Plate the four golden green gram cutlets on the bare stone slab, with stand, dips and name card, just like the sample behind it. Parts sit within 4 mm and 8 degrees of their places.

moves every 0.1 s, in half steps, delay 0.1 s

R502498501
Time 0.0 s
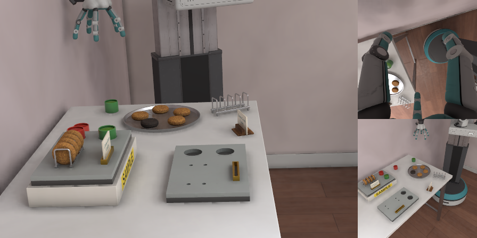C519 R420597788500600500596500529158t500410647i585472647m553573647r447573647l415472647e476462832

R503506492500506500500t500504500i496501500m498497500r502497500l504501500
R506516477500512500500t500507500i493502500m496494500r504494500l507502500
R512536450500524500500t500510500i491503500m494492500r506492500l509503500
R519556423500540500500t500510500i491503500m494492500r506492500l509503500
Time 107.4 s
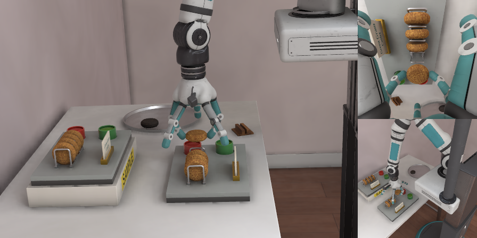C519 R502630598500600500446500584158t500381627i610464631m521529647r431594630l468489647e535473617

hold
hold
R502498504
R501498506
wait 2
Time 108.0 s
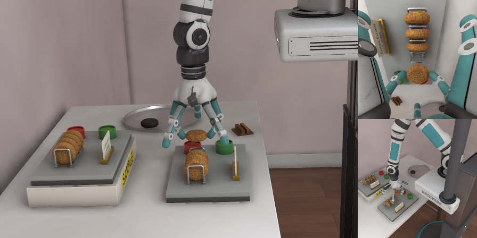C519 R502630598500600500446500584158t500381627i610464631m521529647r431594630l468489647e535473617

hold
R503506502
R503516502503500499500
R503524502510500500500
R503526502517500500500
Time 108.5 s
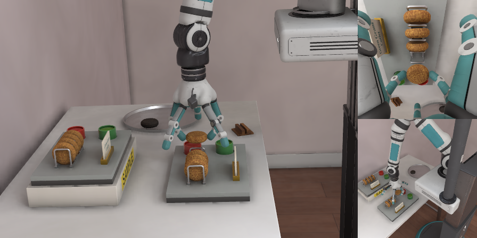C519 R502632599500600501446500584158t500381627i610464631m521529647r431594630l468489647e534474616

R504526498524500500500
R502524494528500498500
R501522491527500499500
R500518490522500500500
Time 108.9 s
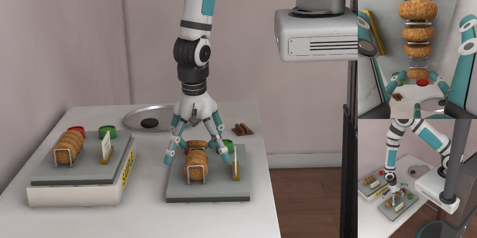C519 R502638598501598517446486583158t500381627i610464631m521529647r431594630l468489647e531481608

R502512494514500500500
hold
R503486509497500501500
R503466517488500499500
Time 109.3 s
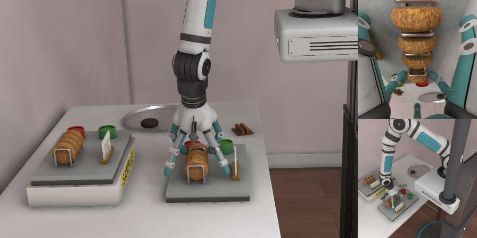C519 R502641597502596528446477581158t500381627i610464631m521529647r431594630l468490647e530486602

R503438514477500501500
R503420507472500502500
R502436487476500503500
R498466467483500500500
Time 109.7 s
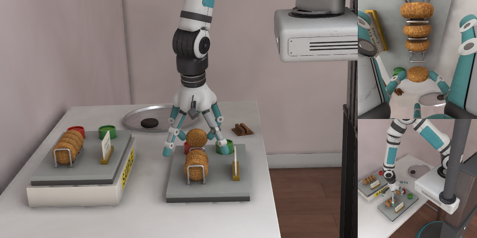C519 R502629599501599515446488584158t500381627i610464631m521529647r431594630l468489647e536474613

R497492459
R499506463
R502508480
hold
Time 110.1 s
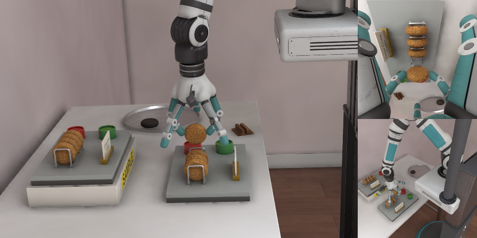C519 R501626591501600507446494584158t500381627i610464631m521529647r431594630l468489647e538472612

hold
hold
R503498502492500502500
R502500504484500501500
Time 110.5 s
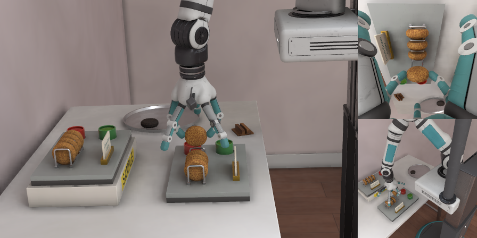C519 R501627590501600507446494584158t500381627i610464631m521529647r431594630l468489647e538473612

R503504507480500501500
R503508507477500501500
R500520507482500502500
R501534506
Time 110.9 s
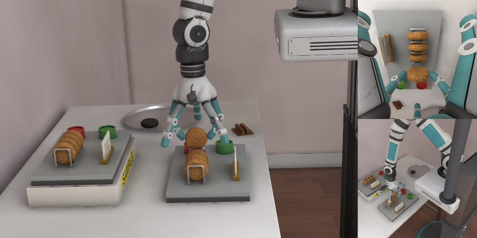C519 R502628590500600493446506584158t500381627i610464631m521529647r431594630l468489647e537472616

R503542502
R503540499
R502530501
R503518502
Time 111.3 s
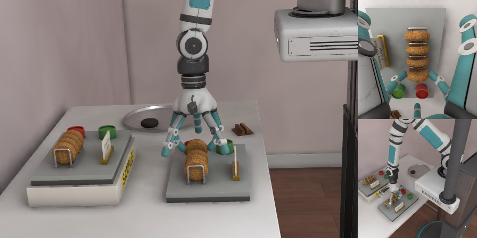C519 R501636591500599490446508584158t500381627i610464631m521529647r431594630l468489647e531478614

R503508502
hold
hold
Rm502503500l497499500
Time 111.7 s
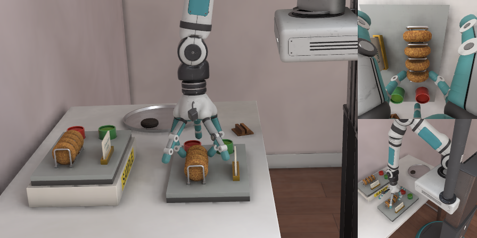C519 R501639591499599490446508584158t500381627i610464631m521529647r431594630l468489647e529480613

Rm502502499
hold
Rm502503500l497499499
Rm503504501l497499500
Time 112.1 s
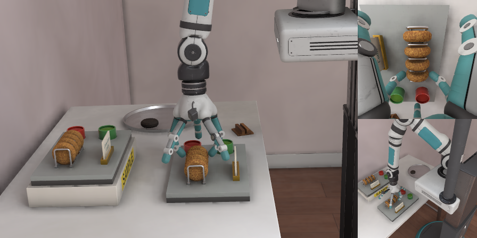C519 R501639591499599490446508584158t500381627i610464631m522531646r431594630l465489647e529480613

Rm503504500l497499500
Rm502503500l496499500
Rm502502500
Rm501502500l496499500
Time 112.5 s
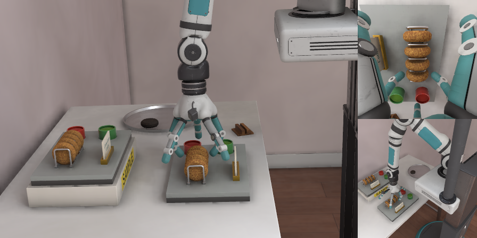C519 R501639591499599490446508584158t500381627i610464631m525535647r431594630l461487647e529480613

Rl496499500
hold
hold
R502486501t500532518i468510516m522530500r520472517l464488500
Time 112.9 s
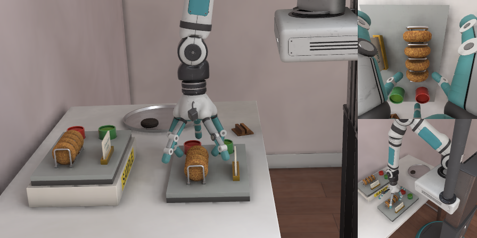C519 R501639591499599490446508584158t500381627i610464631m526536647r431594630l458486647e529480613

R502468501t500532519i472509516m524533500r518475517l462487500
R503442502t500524514i480507512m521529498r513483512l466489498
R505424503500498500500t500506505i496501504m511515498r503497504l482494498
R506420502500490500500
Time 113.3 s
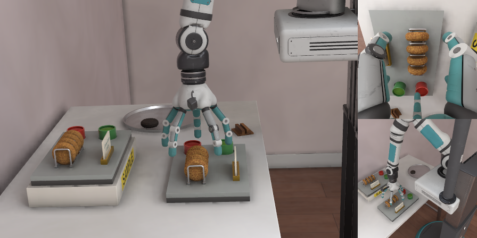C519 R501630591499599490446508584158t500411646i585472646m549568647r448572646l420474647e533475615

R513426499500478500500
R523444492503460499500
R532462488504442501500
R538474487504430501500
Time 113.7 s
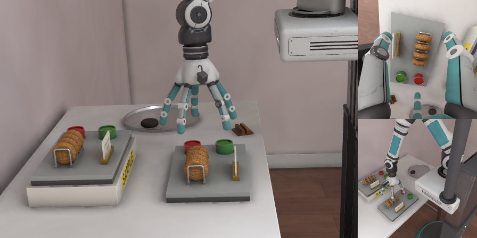C519 R505617589501600491429507570158t500410647i585472647m553573647r447573647l414472647e545465621

R541476487504424501500
R541478487505424503500
R542478485505424503500
R544478486503424502500
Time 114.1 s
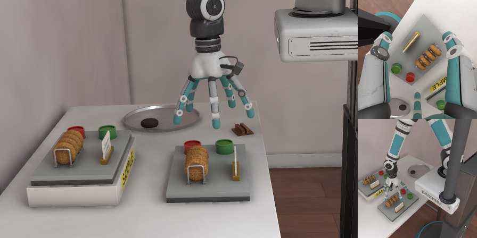C519 R513612586503600496402503521158t500410647i585472647m553573647r447573647l414472647e552462620

R541478487502424504500
R540478488502426504500
R538480487502432504500
R528486490501450503500
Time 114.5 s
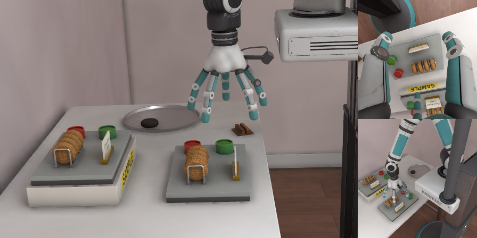C519 R522607583501600500406501465158t500410647i585472647m553573647r447573647l414472647e559459621

R518492495499468502500
R508496498500484500500
hold
R501498503
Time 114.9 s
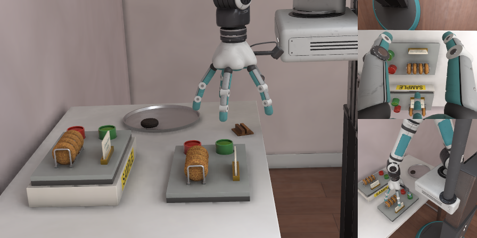C519 R525606582500600500416500446158t500410647i585472647m553573647r447573647l414472647e563458622

hold
hold
R502498501
hold
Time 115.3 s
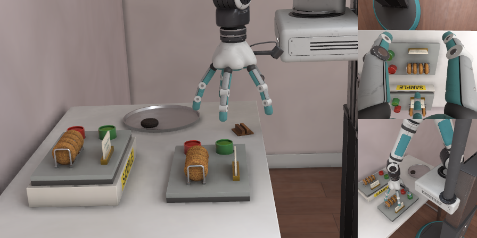C519 R525606582500600500416500446158t500410647i585472647m553573647r447573647l414472647e563458622

hold
hold
hold
hold
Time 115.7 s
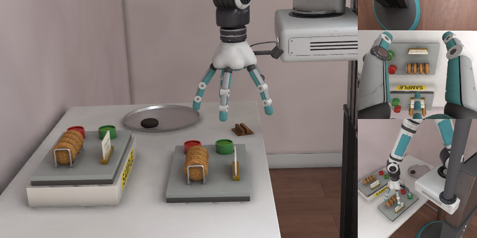C519 R525606582500600500416500446158t500410647i585472647m553573647r447573647l414472647e563458622

hold
hold
hold
hold
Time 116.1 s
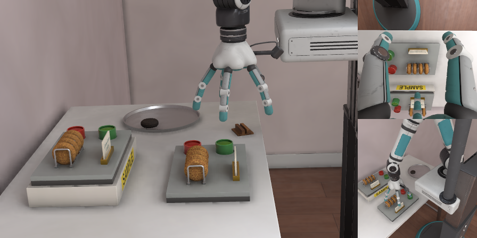C519 R525606582500600500416500446158t500410647i585472647m553573647r447573647l414472647e563458622

done
